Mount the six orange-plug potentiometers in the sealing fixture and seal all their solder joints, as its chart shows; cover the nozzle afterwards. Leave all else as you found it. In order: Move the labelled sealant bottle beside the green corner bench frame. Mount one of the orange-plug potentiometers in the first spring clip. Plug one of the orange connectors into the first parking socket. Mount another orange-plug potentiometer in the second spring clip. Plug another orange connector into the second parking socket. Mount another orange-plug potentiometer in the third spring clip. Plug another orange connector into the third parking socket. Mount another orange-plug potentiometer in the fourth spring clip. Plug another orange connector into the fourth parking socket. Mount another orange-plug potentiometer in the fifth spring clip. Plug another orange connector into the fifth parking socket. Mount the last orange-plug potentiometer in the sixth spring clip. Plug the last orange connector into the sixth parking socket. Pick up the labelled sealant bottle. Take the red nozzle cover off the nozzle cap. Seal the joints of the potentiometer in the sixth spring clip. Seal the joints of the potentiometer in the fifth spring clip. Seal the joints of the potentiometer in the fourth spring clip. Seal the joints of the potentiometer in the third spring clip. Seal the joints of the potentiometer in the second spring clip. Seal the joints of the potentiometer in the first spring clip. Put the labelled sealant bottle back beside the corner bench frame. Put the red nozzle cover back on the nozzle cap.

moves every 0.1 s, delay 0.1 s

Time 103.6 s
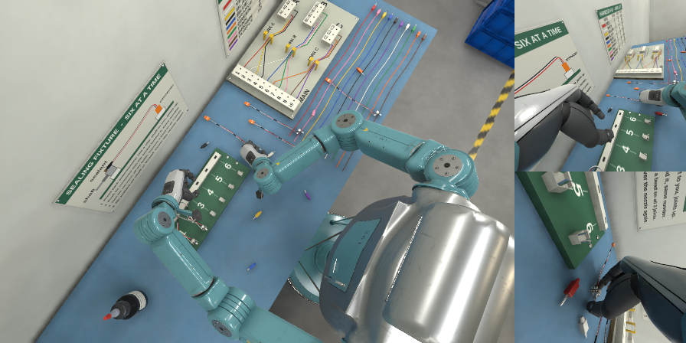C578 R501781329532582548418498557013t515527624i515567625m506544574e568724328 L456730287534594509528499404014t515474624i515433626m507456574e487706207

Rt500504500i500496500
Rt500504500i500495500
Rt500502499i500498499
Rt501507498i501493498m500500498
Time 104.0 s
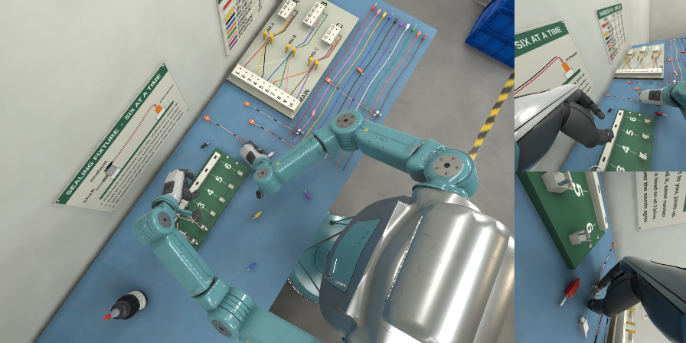C578 R501781329532582548418498557009t515530625i515564626m506544574e568724328 L456730287534594509528499404014t515474624i515433626m507456574e487706207

R499496501t501512496i502488496m500500497
R498489501t501509498i501491498m500500497e496493505
R495480503497499500500t501505499i501495499m500500497 L500501500
R492473506491497501500m500500497 L500502500
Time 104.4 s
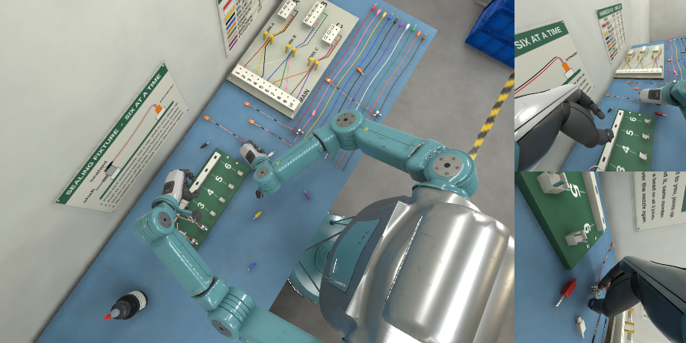C578 R500778329531582547418499557008t515531624i515563625m507544572e567722330 L456730287534594509528499404014t515474624i515433626m507456574e487706207

R489470509485495503500m500500497 L500502500
R488472510482494504500m500500497 L500502500
R488474510482494504500m500500497 L500502500
R488475510482494504500m500500497 L500502500
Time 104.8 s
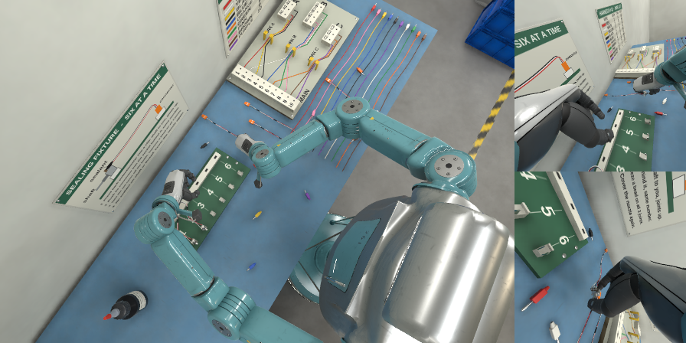C578 R496767332526590534415506552008t515530624i516564625m507544568e570717337 L456730287534594509528499404014t515474624i515433626m507456574e487706207

R488475510481493504500m500500497 L500502500
R488475510481493504500
R487476510481494504500 L500502500
R487475510482494505500
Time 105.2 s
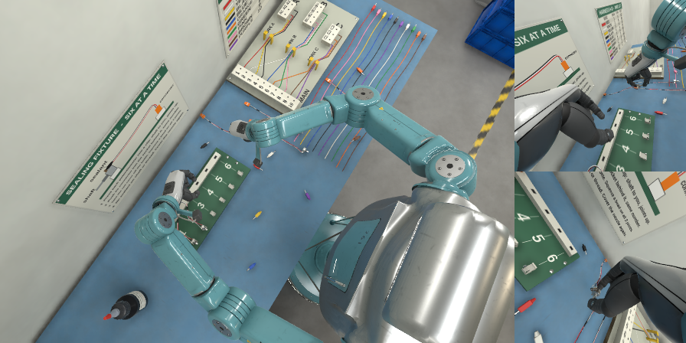C578 R490756335519598507409515539008t515530624i516564625m507544564e573711343 L456731287534594509528499404014t515474624i515433626m507456574e487707206

R487476510482493505500 L500502500
R488476510481493505500
R489476507481494504500 L500502500
R491477502482494504500 L500502500
